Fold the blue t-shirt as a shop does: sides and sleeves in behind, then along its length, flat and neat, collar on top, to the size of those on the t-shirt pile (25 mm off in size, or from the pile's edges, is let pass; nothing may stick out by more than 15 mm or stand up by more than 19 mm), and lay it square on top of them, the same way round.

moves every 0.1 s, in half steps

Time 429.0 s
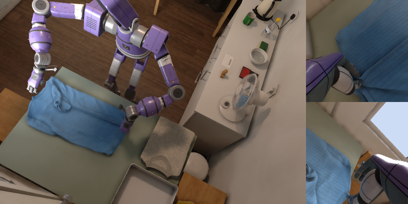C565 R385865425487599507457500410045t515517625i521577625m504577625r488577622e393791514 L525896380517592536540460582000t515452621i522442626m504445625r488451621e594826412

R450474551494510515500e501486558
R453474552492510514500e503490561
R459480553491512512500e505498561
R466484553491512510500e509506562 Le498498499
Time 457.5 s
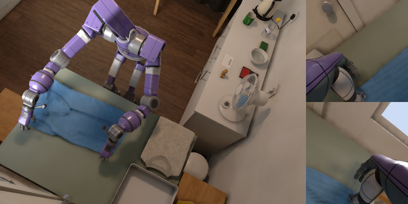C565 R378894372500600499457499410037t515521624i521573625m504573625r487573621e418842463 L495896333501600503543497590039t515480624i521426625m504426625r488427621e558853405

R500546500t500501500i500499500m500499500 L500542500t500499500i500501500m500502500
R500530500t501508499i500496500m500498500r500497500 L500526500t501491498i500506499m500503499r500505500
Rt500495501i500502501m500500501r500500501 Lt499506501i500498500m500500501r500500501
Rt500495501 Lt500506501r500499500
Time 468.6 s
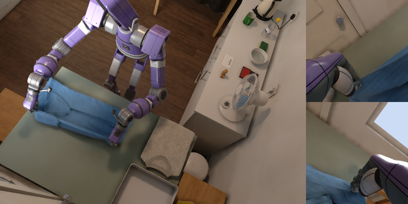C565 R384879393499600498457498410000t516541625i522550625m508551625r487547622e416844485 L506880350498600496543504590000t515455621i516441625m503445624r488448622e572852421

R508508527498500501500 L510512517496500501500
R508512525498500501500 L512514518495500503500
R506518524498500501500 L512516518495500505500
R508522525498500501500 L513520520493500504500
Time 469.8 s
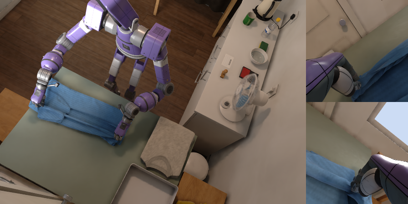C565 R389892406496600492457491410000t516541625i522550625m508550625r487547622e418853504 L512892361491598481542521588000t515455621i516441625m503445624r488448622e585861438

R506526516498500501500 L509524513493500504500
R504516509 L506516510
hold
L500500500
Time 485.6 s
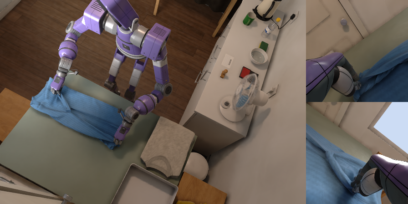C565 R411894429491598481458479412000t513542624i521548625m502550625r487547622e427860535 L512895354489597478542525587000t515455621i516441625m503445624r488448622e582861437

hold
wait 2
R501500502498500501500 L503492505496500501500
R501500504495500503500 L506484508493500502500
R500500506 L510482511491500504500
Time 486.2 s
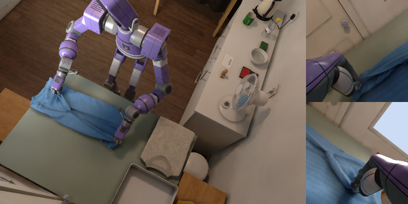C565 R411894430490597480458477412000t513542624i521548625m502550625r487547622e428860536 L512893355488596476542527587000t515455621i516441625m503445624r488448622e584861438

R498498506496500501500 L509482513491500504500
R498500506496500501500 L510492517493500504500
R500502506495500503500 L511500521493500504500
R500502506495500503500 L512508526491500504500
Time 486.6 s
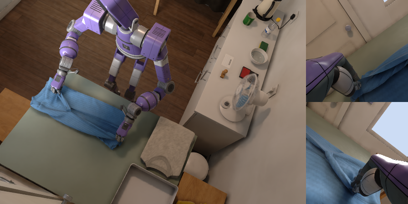C565 R411894430489597477459475413000t513542624i521548625m502550625r487547622e429860538 L514891357486595471541533585000t515455621i516441625m503445624r488448622e588862443

R500502506495500503500 L512508526491500504500
R501502504 L510510519493500504500
R501504504496500501500 L505514512495500503500
R501504504495500503500 L502518507495500503500
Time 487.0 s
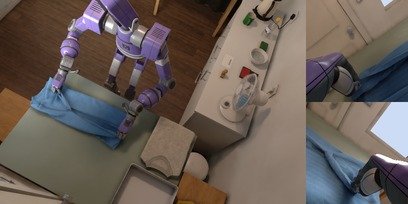C565 R411895432488596474459471413000t513542624i521548625m502550625r487547622e430860541 L516893362483592465540539583000t515455621i516441625m503445624r488448622e590864449

R501506504495500503500 L503518505
L503510505
hold
L500500500
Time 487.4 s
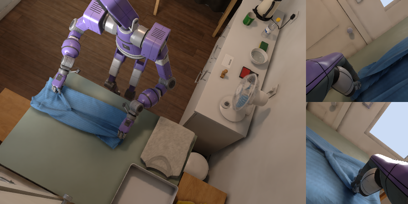C565 R411896432486595472459469414000t513542624i521548625m502550625r487547622e432860542 L516895363482591463539541582000t515455621i516441625m503445624r488448622e590865451

hold
hold
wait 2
R501498502507502496500t506534482i497480490
R503494505514502493500t505527487i498485493m503492496r500501500
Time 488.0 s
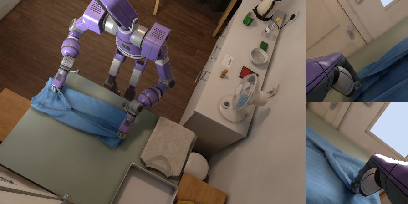C565 R411895433488596475458472413000t513542624i521548625m502550625r487547622e431860541 L516895363482591463539541582000t515455621i516441625m503445624r488448622e590865451

R502492501521506489500t503508496i499500498m502501498r500508500
R500492494526510486500t502501500i500503501m502501500r500505500
R499492489529516483500t502494500i500506499m501507499r500509500
R497494487529518483500t503495501i500506500m501503500r500503500
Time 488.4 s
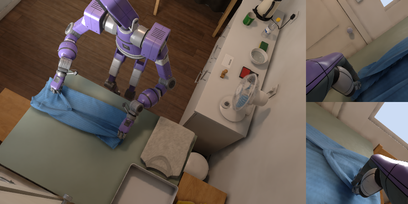C565 R412894432497600494449494414000t514539624i521553625m504555625r487555622e427860532 L516895363483591463539541582000t515455621i516441625m503445624r488448622e590865451

R497500489527518482500t503490500i500511498m501509499r500508500
R496506491525518484500t501496500i500509500m501505500r500502500
R498510491523522483500t500494500i500509500m501508500r500507500
R503508495521522485500t499491500i500508501m500509501r500509500
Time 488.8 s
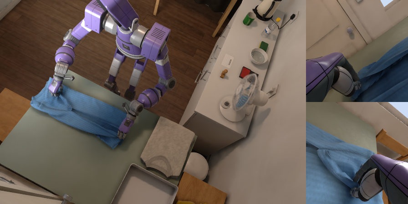C565 R412895431510599512437515424016t516532624i521564625m505563625r487561622e426861519 L516895363483591463539541582000t515455621i516441625m503445624r488448622e590865451

R512504503516518488500t499486500i500512501m499513500r500512500
R520502511508512494500t500486500i500511500m499512500r500514500
R525502515502510499500t500491500i500508500r500511500
R525500515501510498500
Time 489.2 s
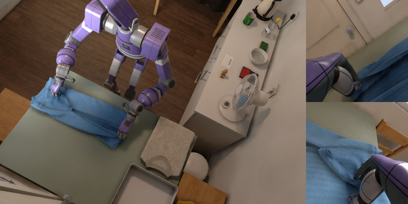C565 R416896433515598516431522431043t515518624i521576625m504576625r487576622e428863515 L516895363482591463539541582000t515455621i516441625m503445624r488448622e590865451

R523500514501510498500
R523500514502510499500
R525502515502508499500
R526500513502508499500
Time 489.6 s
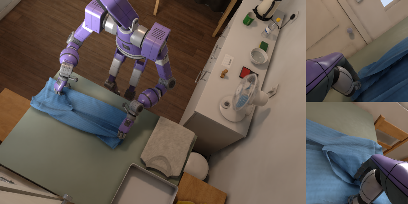C565 R421896436518597516427524436044t515517624i521577625m504577625r487578622e430864517 L516895363482591463539541582000t515455621i516441625m503445624r488448622e590865451

R525500515503510497500e507504506
R522496512
R511478505497494503500
R499458496491482510500
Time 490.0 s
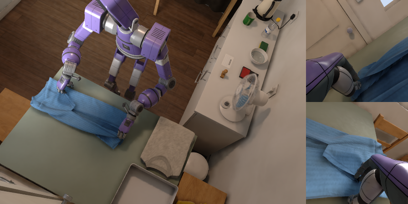C565 R425893438517597515427522435044t515517624i521577625m504577625r487578622e431865518 L516895363483591463539541582000t515455621i516441625m503445624r488448622e590865451

R492446492489476512500
R490446489489474512500
R479452484489476510500
R466458479492480506500
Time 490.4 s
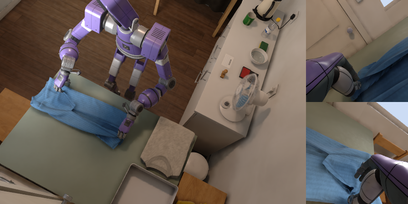C565 R421882435507599509438511422044t515517624i521577625m504577625r487578622e426861519 L516895363482591463539541582000t515455621i516441625m503445624r488448622e590865451

R459464475493482504500
R457464474493482504500
R459464475491482504500
R459464475490482506500
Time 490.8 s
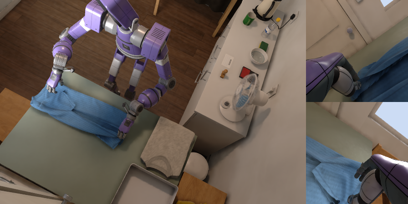C565 R412874429503600504449505414044t515517624i521577625m504577625r487578622e420857517 L516895363482591463539541582000t515455621i516441625m503445624r488448622e590865451

R458466477492484506500
R460468477492484506500
R475478485495490503500
hold
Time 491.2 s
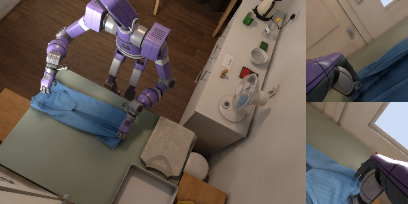C565 R405869425500600500457500410045t515517624i521577625m504577625r487578622e416853515 L516895363483591463539541582000t515455621i516441625m503445624r488448622e590865451

hold
hold
hold
L497500497502500499500
L494498492507500496500e496492474
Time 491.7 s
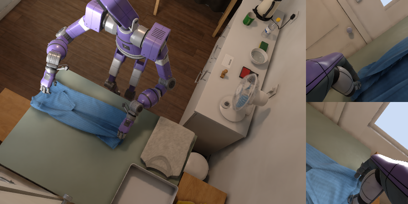C565 R405869425500600500457500410045t515517624i521577625m504577625r487578622e416853515 L516896362483592465540539583000t515455621i516441625m503445624r488448622e590865451

L490496489512500495500e494488466
L490496491512500495500e492490469
L489498493512500495500
L491500494512500495500
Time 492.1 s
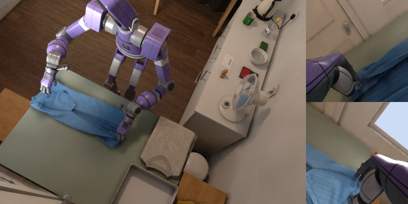C565 R405869425500600500457500410045t515517624i521577625m504577625r487578622e416853515 L514895361487595473541530586000t515455621i516441625m503445624r488448622e588863444

L492502492514500493500
L494504490514500493500
L492506490514500493500
L494508492514500493500
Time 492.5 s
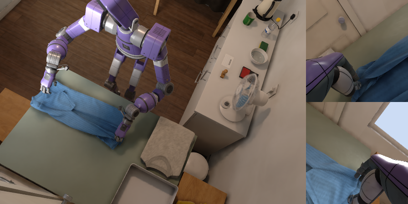C565 R405869425500600500457500410045t515517624i521577625m504577625r487578622e416853515 L513896359492598482542520589000t515455621i516441625m503445625r488448622e585861439

L494506492514500493500
L493506494514500493500
L495504497
L499502498
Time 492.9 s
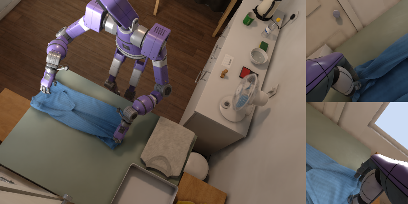C565 R405869425500600500457500410045t515517624i521577625m504577625r487578622e416853515 L512898359495599490543511590000t515455621i516441625m503445625r488448622e581860434

hold
hold
hold
L499504498507500496500
L499508496514500493500t503484492i504517493m501505497r500498500
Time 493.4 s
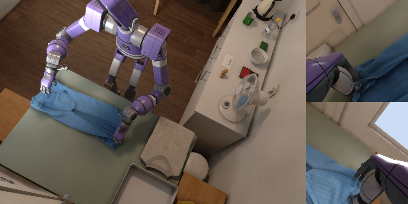C565 R406869425500600500457500410045t515517624i521577625m504577625r487578622e416853515 L512898358497600493543508590000t515455621i516441625m503445625r488448622e581860434

L497506495512500495500t501502500i504505498m500497499r500491500
L499504498507500496500t500510503i503501500m501496500r500492500
L498502499t498518503i501493500m500490500r500492500
L499502498t498515503i501495500m500495501
